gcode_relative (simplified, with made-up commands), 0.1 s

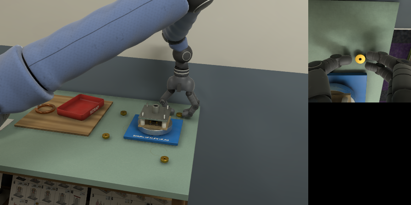R 534 -837 12, -1 -2 -100, -40 -92 2, 32, tips 0 -30 159, 15 24 160, -15 25 160. Base. Camera -600 -508 620, 89 -17 -43, -17 -98 4

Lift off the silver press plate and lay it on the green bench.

G91 G1 X0.0 Y0.2 Z19.6 A0.0 B0.0 C0.0 S33.6
M100 (thumb) 0.0 1.1 0.3
